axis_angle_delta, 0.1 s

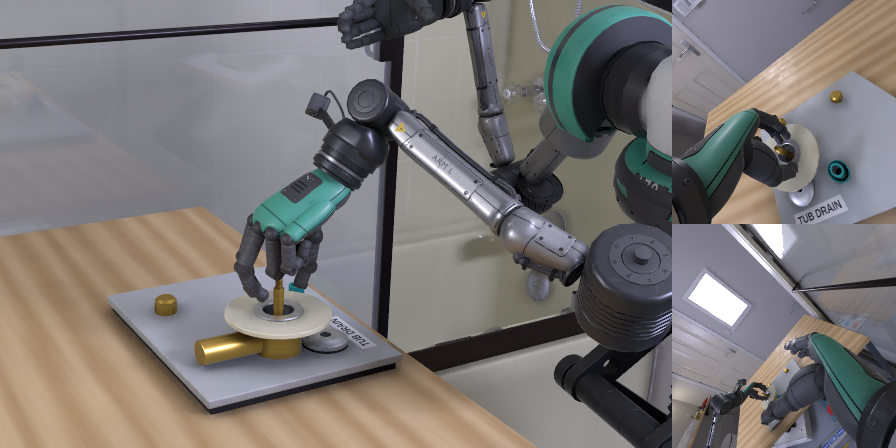R 344 -364 327, 50 86 -13, 85 -51 -11, 96, tips 15 -12 123, 21 106 124, 4 106 125, -13 107 122, -28 104 102. L 603 -31 96, -1 -9 -100, -99 -17 3, 37, tips 15 -21 124, 24 -73 125, 7 -73 125, -10 -40 65, -21 -38 58. Camera 967 1064 588, -34 -87 -34, -94 35 4

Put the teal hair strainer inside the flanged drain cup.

right position: 0.0 0.0 0.0
left position: -0.7 -0.9 0.8; rotation: -0.43 0.05 -0.90 9.4; gripper: 3.8; thumb: 0.0 0.0 0.0; index: 0.0 0.0 0.0; middle: 0.0 0.0 0.0; ring: 0.0 0.0 0.1; little: 0.0 0.0 0.1
